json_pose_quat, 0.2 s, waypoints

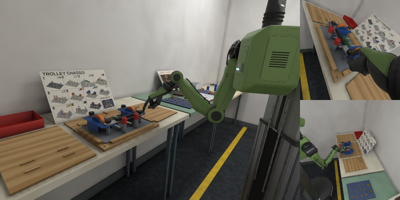R 484 -138 88, 0 -1 -100, 100 9 0, 0, tips 33 78 94, 29 110 121, 5 40 64, -10 37 59. Base. Camera 400 730 383, 13 -96 -26, -99 -15 6
{"arm": {"position": [0.484, -0.138, 0.088], "rotation": [0.005, 0.673, 0.739, -0.004], "gripper": 0.000, "thumb": [0.033, 0.078, 0.094], "index": [0.029, 0.110, 0.121], "middle": [0.005, 0.040, 0.064], "ring": [-0.010, 0.037, 0.059]}, "base": [0.000, 0.000, 0.000]}

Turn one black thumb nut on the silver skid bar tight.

{"arm": {"position": [0.487, -0.122, 0.088], "rotation": [0.006, 0.680, 0.733, -0.009], "thumb": [0.033, 0.079, 0.094], "index": [0.029, 0.110, 0.122], "middle": [0.005, 0.040, 0.065]}}
